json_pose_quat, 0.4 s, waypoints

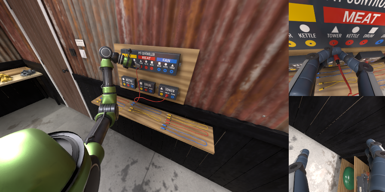R 383 -244 738, 85 -24 -47, 23 -63 74, 126, tips 0 -75 146, 12 74 147, -12 74 147. L 726 413 1285, 84 -19 -50, -19 -98 6, 0, tips 0 10 145, 12 1 142, -12 -11 146. Base. Head 27 34. Camera 111 42 1515, 73 38 -57, 46 -89 0
{"right": {"position": [0.383, -0.244, 0.738], "rotation": [0.307, 0.803, 0.300, 0.414], "gripper": 0.126, "thumb": [0.000, -0.075, 0.146], "index": [0.012, 0.074, 0.147], "middle": [-0.012, 0.074, 0.147]}, "left": {"position": [0.726, 0.413, 1.285], "rotation": [0.072, 0.864, -0.069, 0.493], "gripper": 0.000, "thumb": [0.000, 0.010, 0.145], "index": [0.012, 0.001, 0.142], "middle": [-0.012, -0.011, 0.146]}, "base": [0.000, 0.000, 0.000], "head": [0.478, 0.600]}

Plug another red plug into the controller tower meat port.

{"left": {"position": [0.726, 0.412, 1.286], "thumb": [0.000, -0.001, 0.141], "index": [0.012, 0.004, 0.141], "middle": [-0.012, 0.008, 0.137]}}
